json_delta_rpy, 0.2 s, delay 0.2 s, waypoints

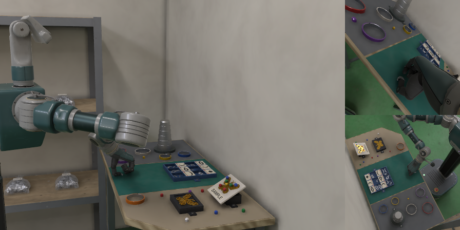R 404 -68 -4, 0 0 -100, 99 13 0, 8, tips 18 30 106, 18 64 107, 7 44 74, -10 40 66, -21 39 60. Base. Camera -127 -1411 573, 48 85 -22, 87 -49 1

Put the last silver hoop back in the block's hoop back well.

{"arm": {"position": {"x": -0.3, "y": 0.2, "z": -0.4}, "rotation": {"roll": -0.1, "pitch": -0.1, "yaw": 1.0}, "grip": 0.00, "thumb": {"thumb_x": 0.0, "thumb_y": 4.9, "thumb_z": 0.0}, "index": {"index_x": 0.0, "index_y": -6.5, "index_z": 0.0}, "middle": {"middle_x": 0.0, "middle_y": 0.0, "middle_z": 0.1}, "ring": {"ring_x": 0.0, "ring_y": 0.1, "ring_z": 0.0}, "little": {"little_x": -0.7, "little_y": 0.2, "little_z": -0.4}}, "base": {"forward": 0.2, "left": 0.0, "turn_left": 0.0}}
